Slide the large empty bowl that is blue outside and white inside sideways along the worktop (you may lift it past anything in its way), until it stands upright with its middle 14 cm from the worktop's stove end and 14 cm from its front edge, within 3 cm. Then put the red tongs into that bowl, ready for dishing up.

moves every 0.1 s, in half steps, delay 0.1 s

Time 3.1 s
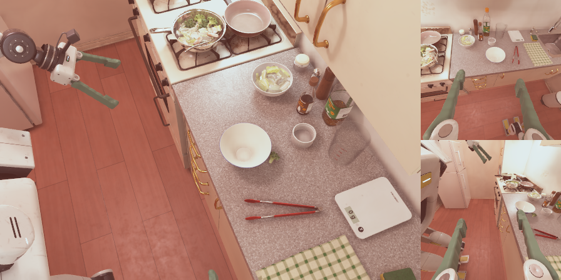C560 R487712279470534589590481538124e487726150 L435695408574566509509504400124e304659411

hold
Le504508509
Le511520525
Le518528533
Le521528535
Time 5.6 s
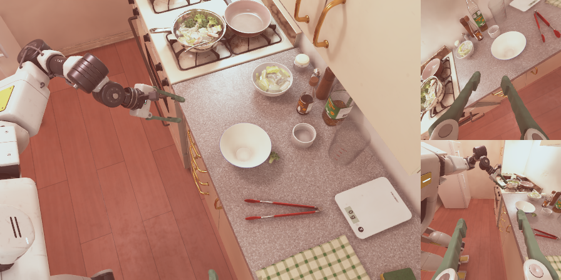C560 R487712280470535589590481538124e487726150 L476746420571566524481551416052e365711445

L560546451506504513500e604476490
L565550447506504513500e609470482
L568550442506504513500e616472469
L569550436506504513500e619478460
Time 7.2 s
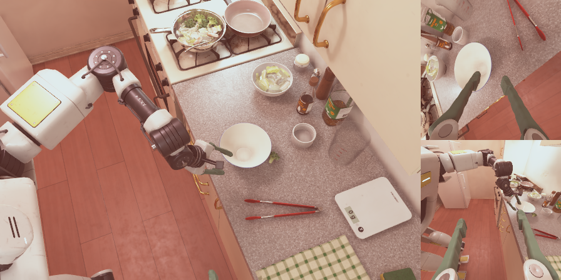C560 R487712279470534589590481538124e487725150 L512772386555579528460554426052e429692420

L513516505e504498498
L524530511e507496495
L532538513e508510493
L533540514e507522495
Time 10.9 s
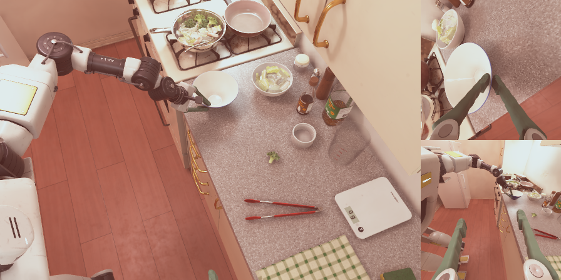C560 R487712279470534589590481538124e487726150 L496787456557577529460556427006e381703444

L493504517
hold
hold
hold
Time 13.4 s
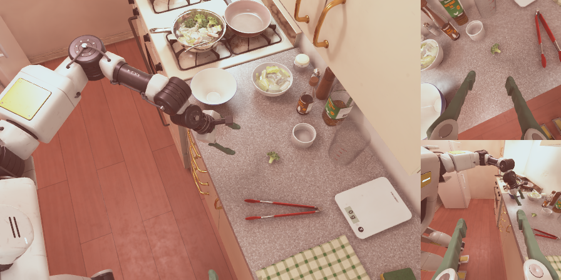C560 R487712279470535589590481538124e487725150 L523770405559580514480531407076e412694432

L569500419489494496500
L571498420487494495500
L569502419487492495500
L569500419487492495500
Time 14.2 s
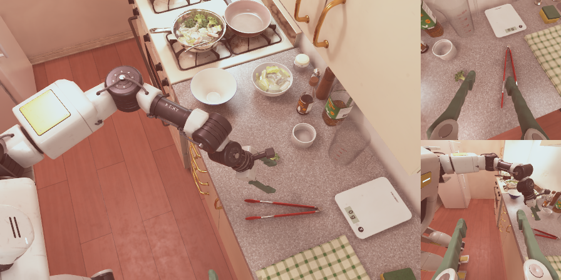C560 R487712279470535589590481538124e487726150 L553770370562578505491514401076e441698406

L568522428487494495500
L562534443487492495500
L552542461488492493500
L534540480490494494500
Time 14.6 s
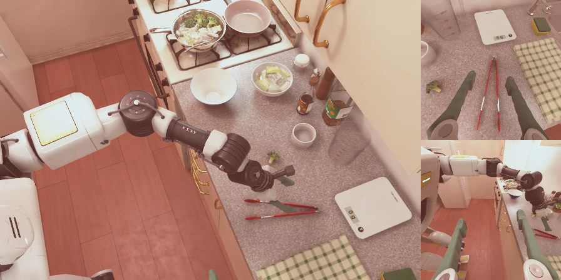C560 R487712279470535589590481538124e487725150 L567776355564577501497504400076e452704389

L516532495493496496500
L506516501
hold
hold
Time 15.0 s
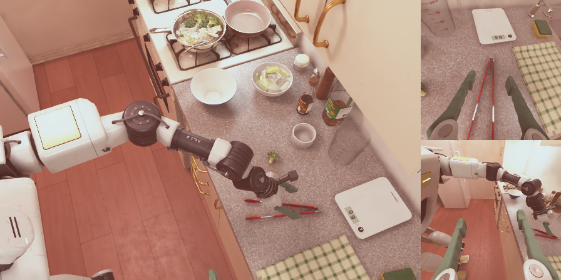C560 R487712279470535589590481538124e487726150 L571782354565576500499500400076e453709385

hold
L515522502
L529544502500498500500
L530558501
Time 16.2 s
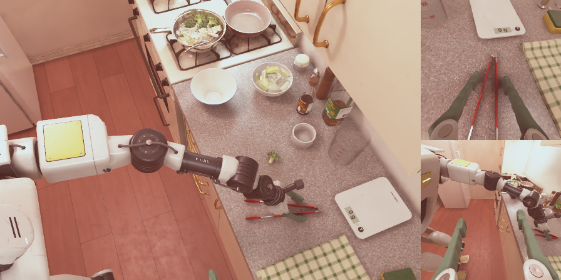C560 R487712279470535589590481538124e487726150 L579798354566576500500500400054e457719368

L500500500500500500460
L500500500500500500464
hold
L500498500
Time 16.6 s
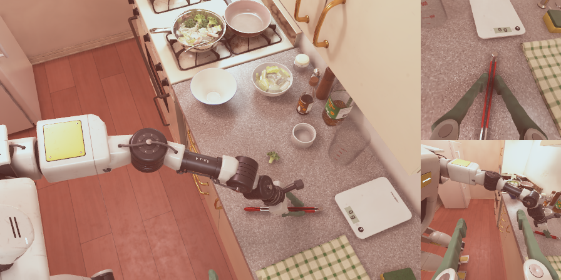C560 R487712279470535589590481538124e487726150 L579798354566576500500500400013e457719369

hold
hold
L499476506500498500500
L496448511500494500500
L492422523500490500500
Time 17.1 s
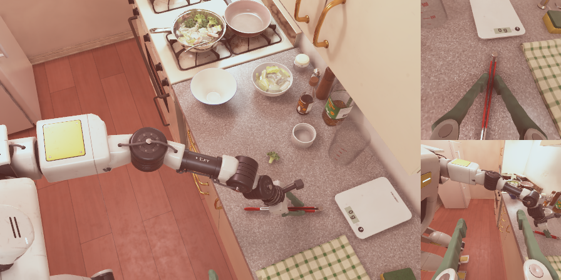C560 R487712279470534589590481538124e487726150 L579796354566575501501500400012e457719370

L487410532499488502500
L482408547499486502500
L477418561499486502500e487444548
L472436578499486502500
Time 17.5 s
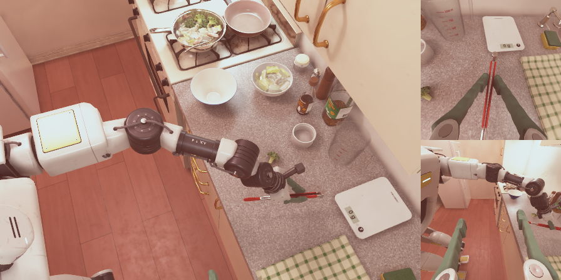C560 R487712279470534589590481538124e487726150 L576778361566575506510500401012e455708380

L467454590501486503500
L464470597500486500500
L463478598500486500500
L464482599499486502500
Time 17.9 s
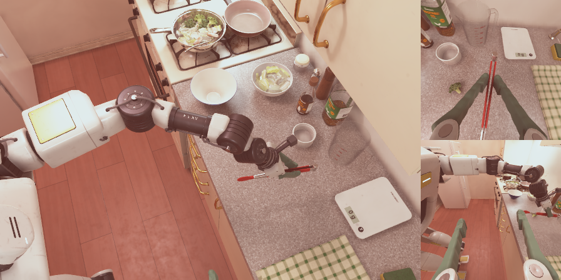C560 R487712279470534589590481538124e487726150 L570767380565575514521500402012e450701393

L465482598499488502500
L463484598502488501500
L463484598502488501500
L463484598499486502500
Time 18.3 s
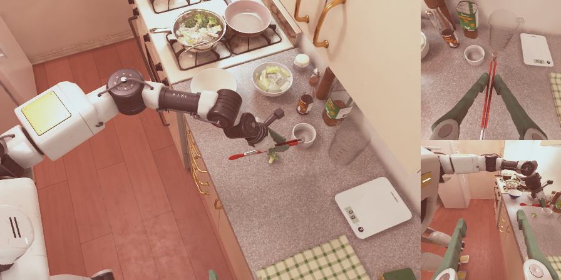C560 R487712279470534589590481538124e487726150 L563764399563575519529500404012e442699406

L463484598499486502500
L463484598500486500500
L463482598500488500500
L463484598500488500500
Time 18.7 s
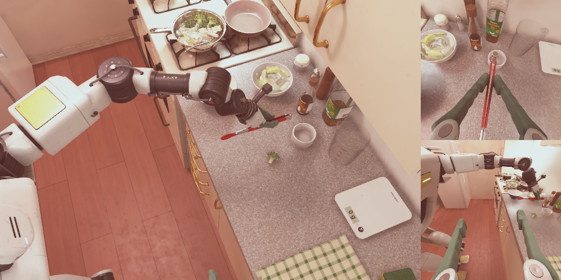C560 R487712279470534589590481538124e487726150 L554760424560575526540500408012e434697415

L463484598500486500500e472484525
L463488598502486501500
L463488598502488501500
L463490598502488497500
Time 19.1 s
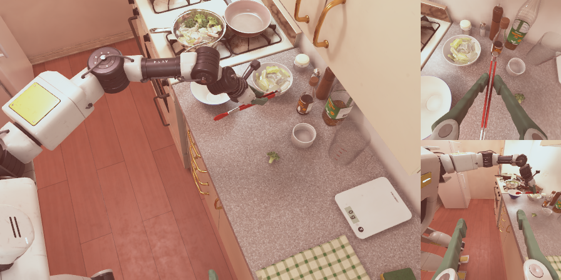C560 R487712279470534589590481538124e487726150 L545757446558575532548500412012e427695421

L463490601505486491500
L462494603509486489500
L463494601512488486500
L464496599513488485500
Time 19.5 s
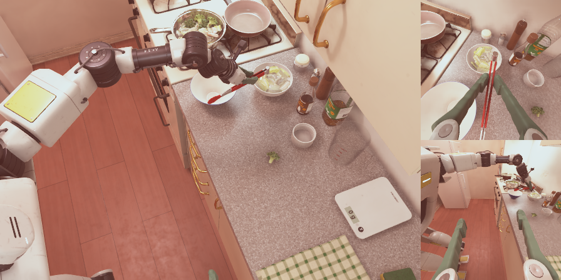C560 R487712279470534589590481538124e487726150 L538755468558571540557500418012e419696428

L463498598512488484500
L465498590512488484500
L470498577510490487500
L479500557508492491500
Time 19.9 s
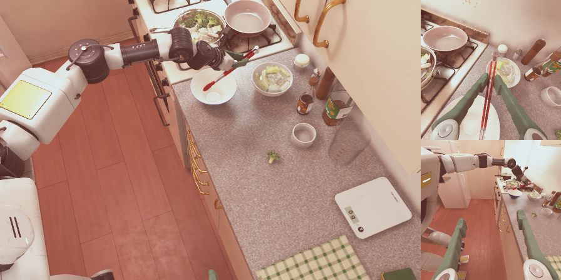C560 R487712279470534589590481538124e487726150 L530754489562560551564500423012e408701434

L488498537506494494500
L494498515504498498500
hold
hold
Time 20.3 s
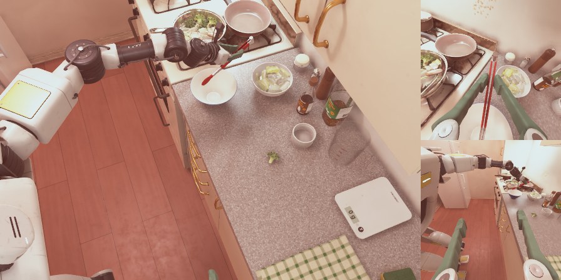C560 R487712279470535589590481538124e487726150 L527754498562554556567500426012e405703436

L500500500
L500504500
L500522500
L500542500
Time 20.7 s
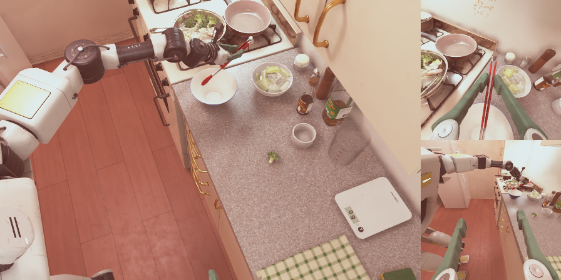C560 R487712279470535589590481538124e487726150 L527755498562554556567500426012e405703436

L500556500e504520498
L500562500
L501554498
L499544497
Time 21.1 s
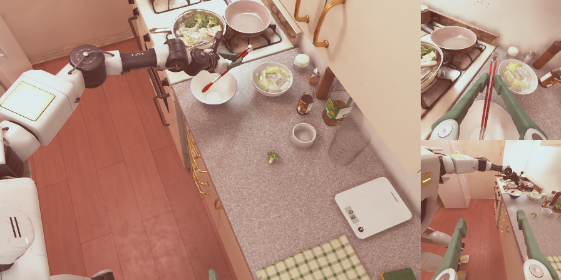C560 R487712279470535589590481538124e487726150 L527766498562554556567500426012e406708436

L498534499
L498528499
L500514500
hold
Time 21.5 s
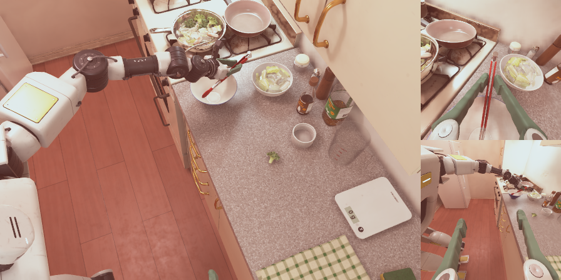C560 R487712279470535589590481538124e487726150 L527774498562554556567500426012e407712435

hold
hold
L500500500500500500536
hold
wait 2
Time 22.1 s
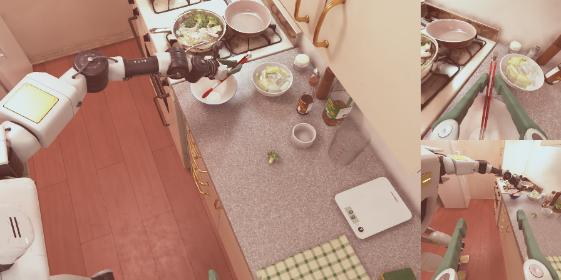C560 R487712279470535589590481538124e487726150 L527775498562554556567500426014e407712435

L498500499
hold
hold
hold
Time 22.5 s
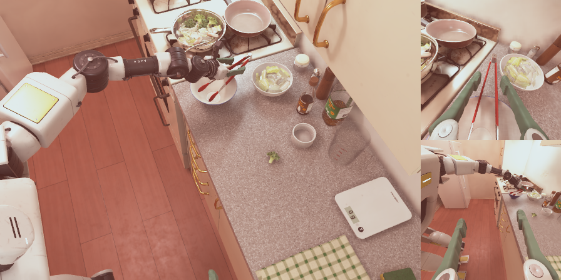C560 R487712279470534589590481538124e487726150 L527775498562554556567500426048e407712435

L492490493500500500522
L480474482
L467454470496500502540
L455440458492500507540
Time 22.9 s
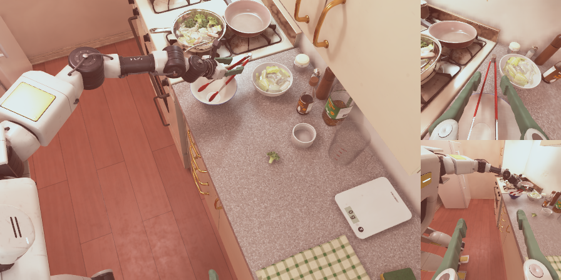C560 R487712279470534589590481538124e487726150 L525772496562554556567500426049e404711436

L444436450489500512540
L439444442487500515540
L434456437486500517540e464456511
L430464437486500517500
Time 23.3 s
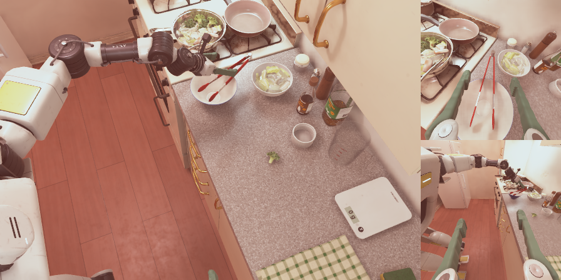C560 R487712279470534589590481538124e487726150 L511758484558564551567500426106e393702441

L432468438487500515500
L439472442488500514500
L449480452489498512500
L466484467491498511500
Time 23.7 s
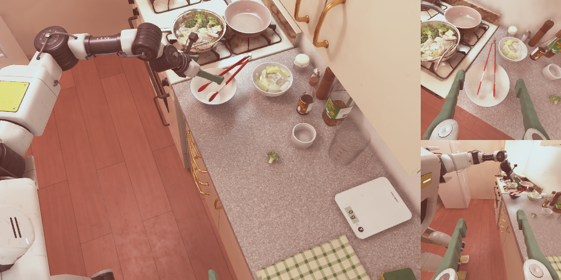C560 R487712279470534589590481538124e487726150 L497751471551573546567500425124e385696443

L479492481
L493498492495500504500
hold
L500500500
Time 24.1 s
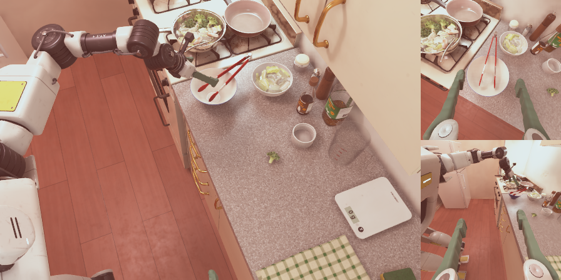C560 R487712279470534589590481538124e487726150 L493750468548576543567500426124e384694443

hold
hold
hold
hold
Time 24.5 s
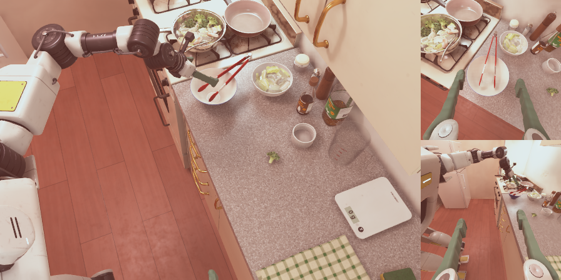C560 R487712279470535589590481538124e487726150 L493750468548576543567500426124e384694443

hold
hold
hold
hold
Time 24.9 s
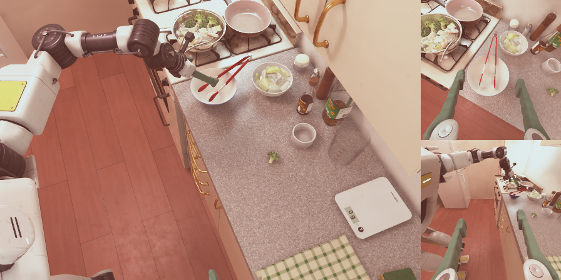C560 R487712279470535589590481538124e487726150 L493750468548577543567500426124e384694443

done
